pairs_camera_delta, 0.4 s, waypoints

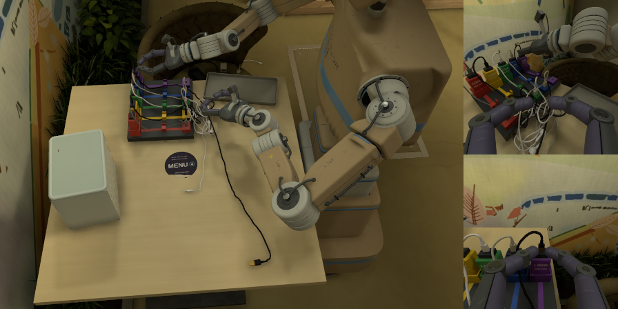R -294 -289 1416, -95 20 24, -3 -82 57, 9, tips 0 -12 145, 0 14 146. L -66 -173 1326, -66 -40 64, 73 -56 40, 18, tips 0 17 130, 0 -17 131. Base. Camera 1124, 1 -57 -82

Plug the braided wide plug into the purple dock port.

R: position x=+117 y=-40 z=-39 rotation rx=+0.4 ry=+13.8 rz=-10.0 grip=+4 thumb thumb_x=+0 thumb_y=-3 thumb_z=+1 index index_x=+0 index_y=+1 index_z=+1 | L: position x=+0 y=+0 z=+0 thumb thumb_x=+0 thumb_y=+0 thumb_z=+0 index index_x=+0 index_y=+0 index_z=-1 | base forward=+0 left=+0 turn_left=+0.0
